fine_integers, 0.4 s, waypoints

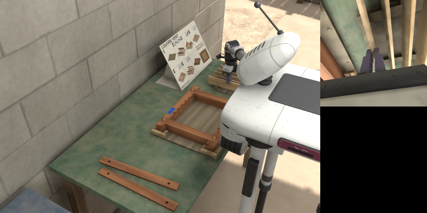R 518 -596 77, 0 0 -100, 1 -100 0, 7. Base. Camera -81 1002 1171, 45 -66 -60, -84 -54 -4
51775,-59573,7656,31413,85,-28,715,0,0,0

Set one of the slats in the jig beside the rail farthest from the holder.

51823,-54438,13725,32693,82,-94,21,-22,38,1
